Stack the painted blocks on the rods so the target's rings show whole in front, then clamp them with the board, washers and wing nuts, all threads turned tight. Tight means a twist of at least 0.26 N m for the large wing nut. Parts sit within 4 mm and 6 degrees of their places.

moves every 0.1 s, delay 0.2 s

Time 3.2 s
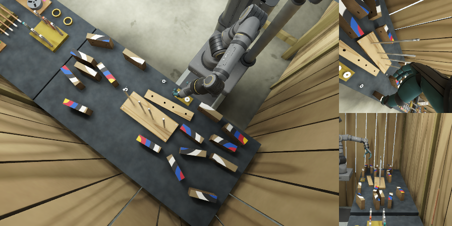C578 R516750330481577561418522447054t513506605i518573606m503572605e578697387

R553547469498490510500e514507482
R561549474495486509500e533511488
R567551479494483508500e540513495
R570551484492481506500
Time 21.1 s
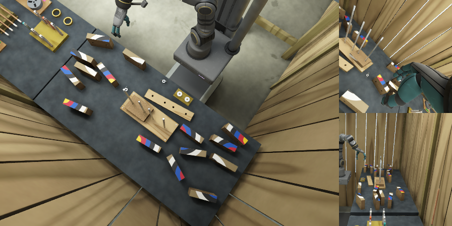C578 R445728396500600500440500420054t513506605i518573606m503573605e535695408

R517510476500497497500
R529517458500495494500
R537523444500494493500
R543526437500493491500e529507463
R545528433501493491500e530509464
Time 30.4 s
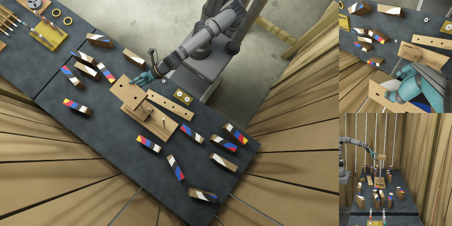C578 R457733334409499459500600499028t514518604i517558605m503558605e562700398

R500505501e495496512
R500505500e495497509
R499509500e496498504
R499512500e497499501
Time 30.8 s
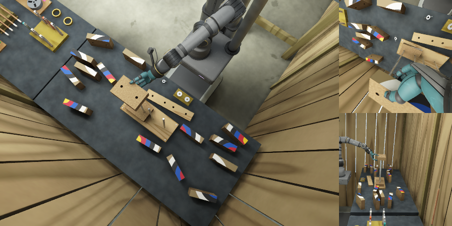C578 R457734334411497455499600496028t514518604i517558605m502558605e560699402

R499517500t501523493i500484496m501492497
R499520500
R500523500
R499527500
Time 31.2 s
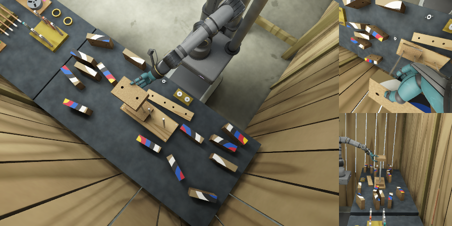C578 R457739334411497455499600496028t513518604i518558605m503559605e560698402

R499536500
R499546500
R499556500
R499563500
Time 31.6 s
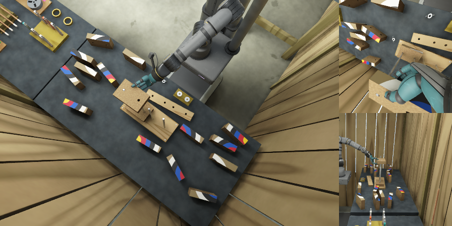C578 R457749334411497455499600496028t513518604i518558606m503559605e559699398

R499568500
R499571500
R499572500e490522447
R499572500500499499500e488527446
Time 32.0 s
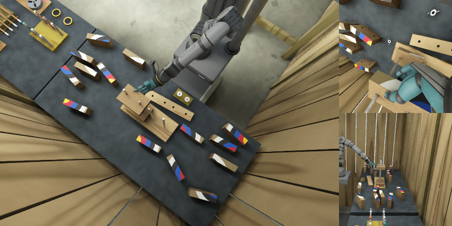C578 R457768333411496455498600496028t513518604i518558606m503559605e558702386

R499569500e487531449
R499562500e488533454
R499544500e491525469
R499525501
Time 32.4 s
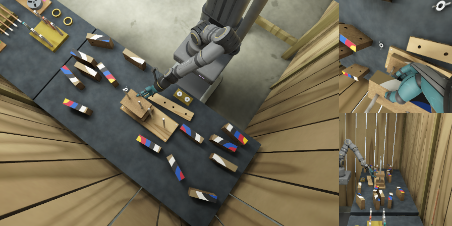C578 R457790333411496455498600496028t512517604i518557606m503559605e555712369

hold
hold
hold
hold
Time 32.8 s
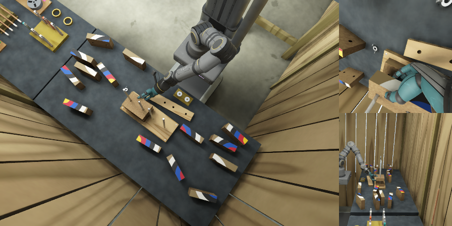C578 R457796334411497455499600496028t512517604i519557606m503559605e554716365

R502502503t503518496i499488497m500493498
R504504505t501506499i500496499m500498499
R505505508t500499500i500501500m500501500
R506505509t500499500
R507506510t500499500i500502500m500502500
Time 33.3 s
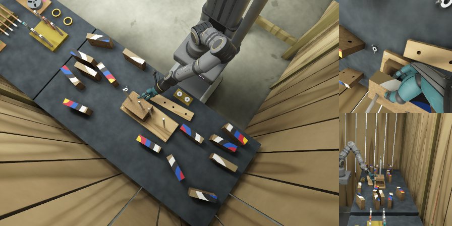C578 R457797334411497454499600496030t512516604i518558606m503559605e554716365

R506506510t500499500i500502500m500503500
R505506508t501495500i500507500m500506500
R504505507t501491500i500512500m500511500
R505503508i499512500m500510500
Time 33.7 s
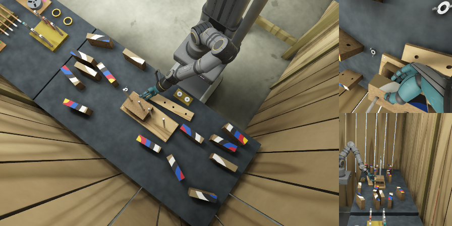C578 R459799337411497454499600496034t512514604i519560606m503562605e556717364

R505499510500501499500
R503489514498503495500
R498478518496507490500
R488465522491512482500
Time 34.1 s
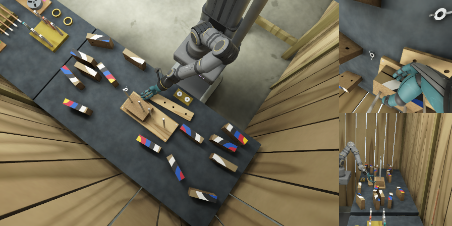C578 R461799340411498455500600496054t513506605i518573606m503573605e557716366

R477456526487517475500m500499500
R466454529482522471500
R460457530479523471500
R460468528479523476500
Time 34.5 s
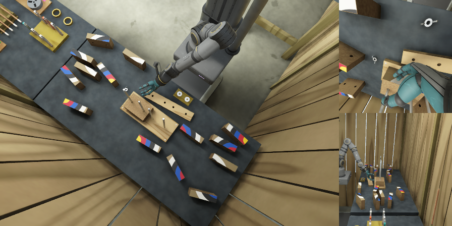C578 R458789346407510466516598485055t513506604i518573606m503573605e545699388

R463478524481520481500
R465485521483519485500
R458489521481521486500
R449492525478526486500
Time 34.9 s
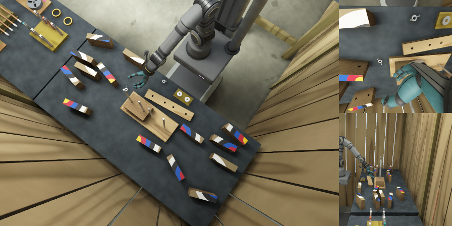C578 R444779356406531485534583456055t513506604i518573606m503573605e531696409

R439498527475530486500
R432505528474533487500
R429511526475535488500
R427515524477537489500
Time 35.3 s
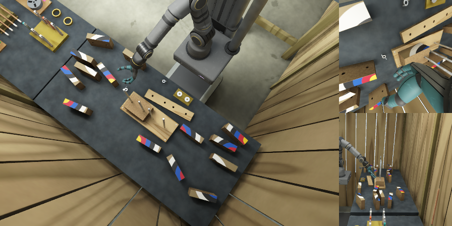C578 R430777363409542500530567432055t513506604i518573606m503573605e518699417

R428515520478538489500
R428515517479539490500
R429514515479539491500
R429514514479540492500
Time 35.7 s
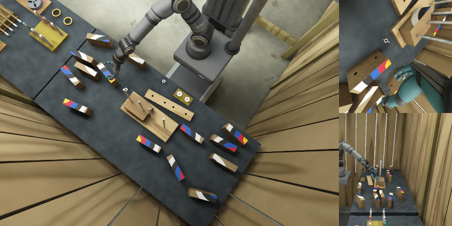C578 R406783372422558524502541409055t513506604i518573606m503573605e502707414

R430516515480540494500
R433519515481540496500
R444522514484534499500
R459524511488527501500
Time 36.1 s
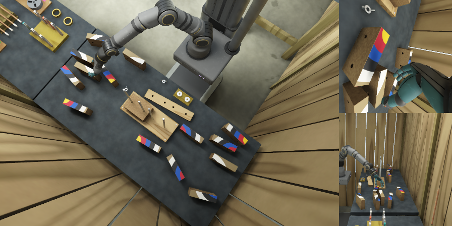C578 R385789377442571540465523409055t513506604i518573606m503572605e489720405

R475518507493517502500
hold
R495504501
hold
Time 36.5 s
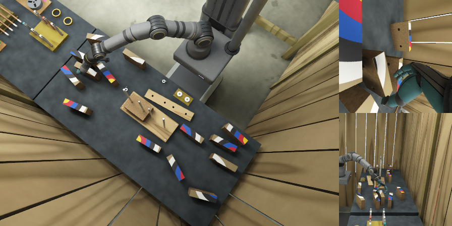C578 R375795380452575545444514418055t513506604i518573606m503572605e483732399

R500500500
hold
hold
hold
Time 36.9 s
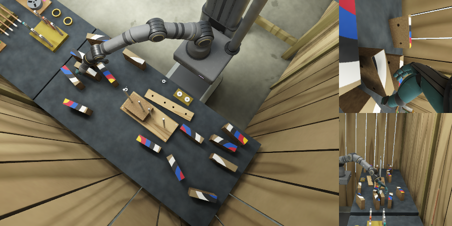C578 R374796381452575545444513418055t513506604i518573606m503572605e482732398

hold
R501499500
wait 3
R500508499t500503500m500498500
R500515499t500505500i500498500m500495500
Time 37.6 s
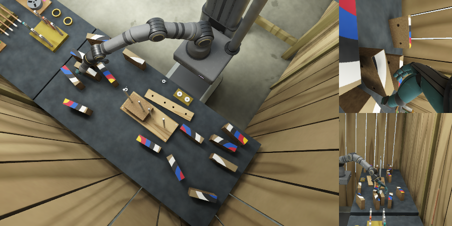C578 R375796381452575545444513418055t513506604i518573606m503572605e483732398

R500519499499500499500t500505500
R500517500t500505500i500497500m500495500
R500511500t500505500m500495500
R500506500500500500500i500497500m500495500
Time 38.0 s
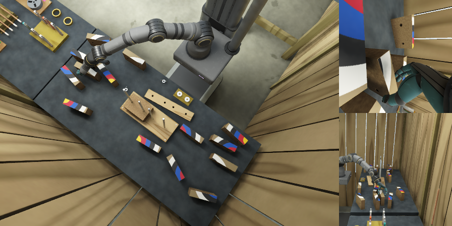C578 R374800380453576545444513418047t513510604i518571606m503568606e482734398

Rt500504500i500497500m500495500
Rt500504500i500497500m500495500
Rt500504500i500496500m500494500
Rt500504500i500495500m500494500
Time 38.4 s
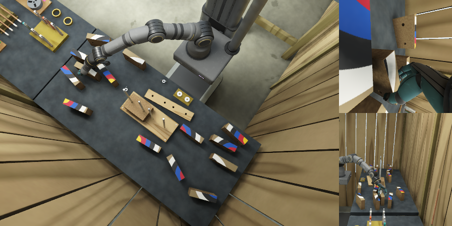C578 R374802380453576545444513418038t513515605i518568606m503562606e481735398

Rt500499500i500494500m500500499
R501498500i500494499
R502490498498500499500i500493499
R506478494495502497500i500494500
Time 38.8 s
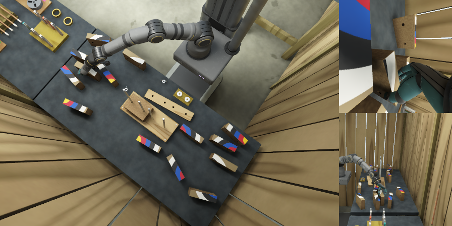C578 R375802380453576545444513418034t513515605i517561605m503561605e481735398

R515461487487506491500t500501500i501500500
R526448479480511485500t500511498i500496499m500498500
R538441476474516479500t501520496i500491497m500495499
R546442476471519475500t501525493i499486496m501492498
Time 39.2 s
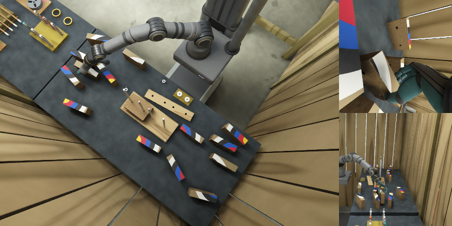C578 R378793377460583539441509420032t513515605i518559605m503561605e484730399

R551446479471521472500t501522494i499485496
R555449482471521471500t501522493i499484495m501490497
R557452486473522469500
R560455490474522468500
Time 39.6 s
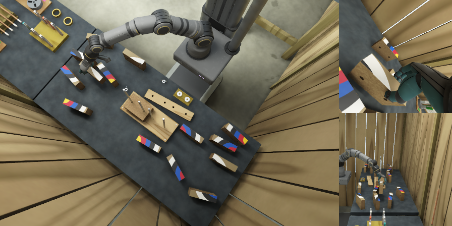C578 R394777369491598516427504432029t513518604i518559605m504560605e490719402

R562457492476523467500
R563459494477523466500
R564461494478523465500
R565463493479522464500
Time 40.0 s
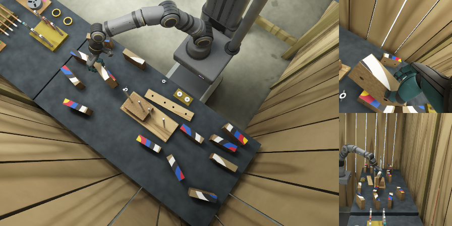C578 R413763366524596488415515449028t513518604i518558605m504560605e499710405

R565465490479522464500
R565466487480522463500
R563468482480522463500
R562469476481522463500
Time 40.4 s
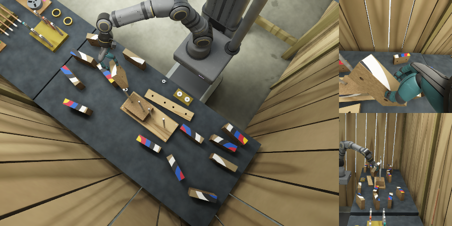C578 R437750361553572455415540465028t513518604i518558605m504560605e509703408

R560471469482523463500
R558473463483523463500
R556476457485524463500
R553479452486525463500
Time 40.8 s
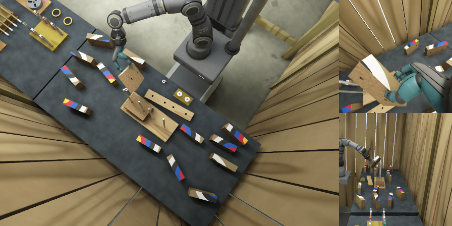C578 R456740351560539430428565474028t513518604i518558605m504560605e522698409

R552481447488525463500
R550484443490526463500
R549487441491526463500
R548491440493526462500
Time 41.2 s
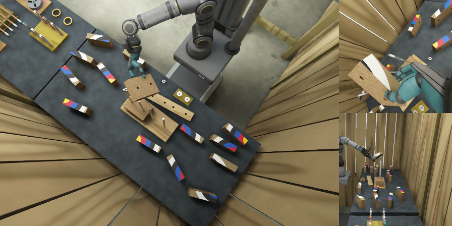C578 R470734336550510414449583480028t513518604i518558605m504560605e535695408

R548495440494525462500e533500499
R546499442495525463500e529501499
R540504451496521468500
R532508463498517474500
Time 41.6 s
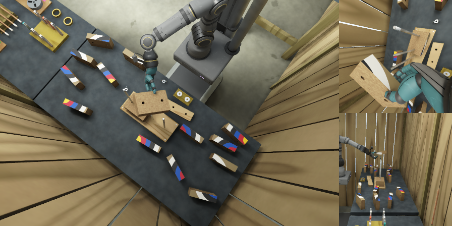C578 R484731317524488404480597483028t513518604i517558605m504559605e545695408

R520508478499510483500
Rt502522494
hold
hold
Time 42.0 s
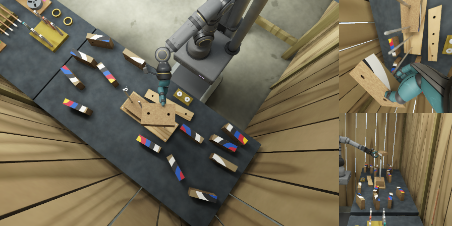C578 R492733308506483402501599483028t513518604i517558605m504559605e549695408

hold
hold
hold
R498500499
R497500499
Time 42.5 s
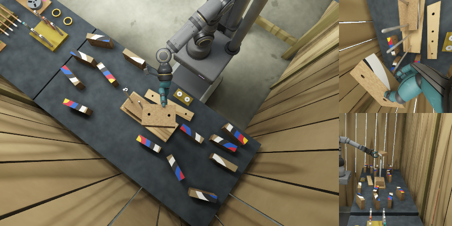C578 R492733308506483402501599483028t514518604i517558605m504559605e549695408

hold
hold
R499499500
hold
hold
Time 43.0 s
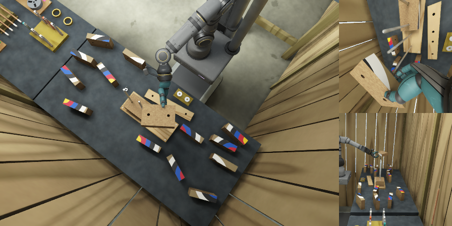C578 R491733307506483402501599483028t514518604i517558605m504559605e548695408

hold
Rt501521494i500486496m499492498e507501494
Re511502489
Rt501521495m500493498e514503485
Rt501520495e515504483
Re516506481
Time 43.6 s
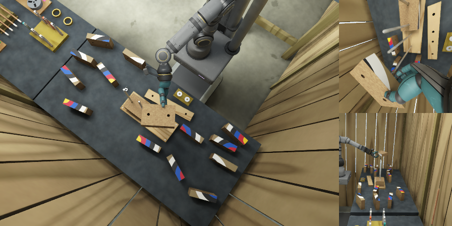C578 R491733307506483402501599483028t514518604i518558605m503559605e551696405

Re518507478
Re520509474
R499500500500502500500e523511473
R500500500501507499500e528514478
